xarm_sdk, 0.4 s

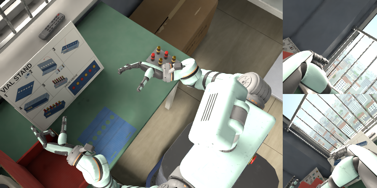R 414 21 438, 20 98 6, 97 -19 -15, 81, tips 13 -10 103, 18 89 104, 3 90 105. L 508 299 445, 85 -52 5, -51 -85 -10, 61, tips 13 10 103, 13 -89 104, 5 -36 63. Base. Camera 121 333 1367, 23 -30 -93, -77 -63 1
right.set_servo_cartesian([414.0, 20.8, 437.6, -68.2, -80.5, -33.0])
right.set_gripper_position(850)
right.move_thumb(12.6, -10.3, 103.3)
right.move_index(17.8, 89.0, 104.3)
right.move_middle(3.4, 89.6, 105.3)
left.set_servo_cartesian([508.4, 298.8, 445.0, -65.5, -83.4, -145.7])
left.set_gripper_position(639)
left.move_thumb(12.8, 10.5, 103.3)
left.move_index(13.1, -89.0, 103.9)
left.move_middle(5.4, -36.4, 63.3)
base.move(0.0, 0.0, 0.0)

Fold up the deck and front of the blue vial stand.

right.set_servo_cartesian([420.3, 25.6, 425.1, -77.7, -81.3, -21.7])
left.set_servo_cartesian([523.1, 294.7, 433.4, -88.6, -80.4, -128.4])
left.set_gripper_position(463)
left.move_thumb(12.8, -1.5, 98.6)
left.move_index(13.1, -76.5, 99.3)
left.move_middle(5.5, -36.3, 62.9)
base.move(0.0, 0.1, 0.0)
